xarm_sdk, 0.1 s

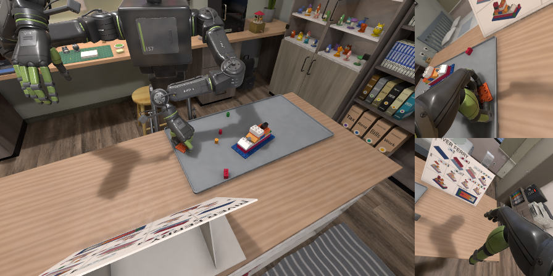R 485 -263 1115, 0 0 -100, 100 0 0, 96, tips 15 -12 123, 21 106 124, 4 106 125, -13 107 122, -28 104 102. L 480 45 803, 0 0 -100, -74 -68 0, 26, tips 17 -19 107, 17 -76 107, 6 -44 67, -10 -41 59, -21 -40 54. Base. Camera 1009 51 1390, -69 13 -71, 17 99 1
right.set_servo_cartesian([485.2, -262.6, 1115.2, -179.9, -0.1, 90.0])
right.set_gripper_position(850)
right.move_thumb(15.0, -12.0, 123.1)
right.move_index(21.1, 105.6, 124.2)
right.move_middle(4.0, 106.3, 125.3)
right.move_ring(-12.5, 106.7, 121.6)
right.move_little(-28.1, 104.4, 102.2)
left.set_servo_cartesian([479.7, 45.4, 803.1, -180.0, 0.0, -47.4])
left.set_gripper_position(229)
left.move_thumb(16.7, -18.9, 106.9)
left.move_index(16.7, -75.9, 107.4)
left.move_middle(6.4, -43.7, 67.0)
left.move_ring(-9.8, -40.8, 59.1)
left.move_little(-21.3, -39.9, 53.9)
base.move(0.0, 0.0, 0.0)

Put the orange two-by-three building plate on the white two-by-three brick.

right.set_servo_cartesian([485.3, -262.5, 1115.2, -179.9, 0.0, 90.0])
left.set_servo_cartesian([480.9, 47.4, 821.9, -179.9, 0.0, -47.3])
left.set_gripper_position(97)
left.move_thumb(17.3, -30.2, 103.5)
left.move_index(17.5, -65.0, 103.6)
left.move_middle(6.4, -43.7, 64.0)
left.move_ring(-9.8, -41.8, 56.1)
left.move_little(-21.3, -40.9, 51.9)
